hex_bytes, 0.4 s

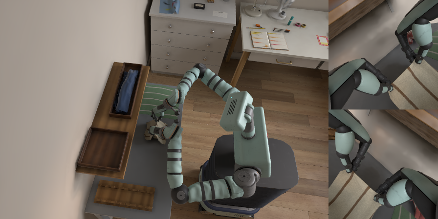R 0 1205 730, -9 97 -22, -99 -10 -2, 0, tips 14 30 104, 18 41 105, 3 42 104. L -10 1204 643, -5 97 24, 96 12 -25, 0, tips 15 -31 106, 17 -42 105, 4 -40 105. Base. Camera 2111, 3 83 55, 100 -4 0

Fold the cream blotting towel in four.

85E8096837A7804815FFF8008008008008008008008008008577EC67581780A83FFFF800800800800800800800800800800800800
